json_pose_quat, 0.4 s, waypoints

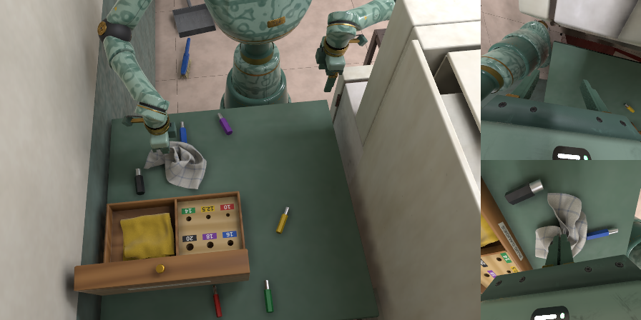R 339 -446 954, -1 -1 -100, -96 28 0, 2. L 330 85 1024, -3 -6 -100, 96 -29 -1, 80. Base. Camera 1073 -476 2086, -47 17 -87, 38 93 -2
{"right": {"position": [0.339, -0.446, 0.954], "rotation": [0.005, 0.601, -0.799, 0.001], "gripper": 0.002}, "left": {"position": [0.330, 0.085, 1.024], "rotation": [0.016, 0.803, 0.595, -0.031], "gripper": 0.080}, "base": [0.000, 0.000, 0.000]}

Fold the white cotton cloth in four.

{"right": {"position": [0.366, -0.388, 1.017], "rotation": [0.013, 0.720, -0.694, 0.001], "gripper": 0.000}, "left": {"position": [0.333, 0.074, 1.031], "rotation": [0.056, 0.797, 0.595, -0.082]}}
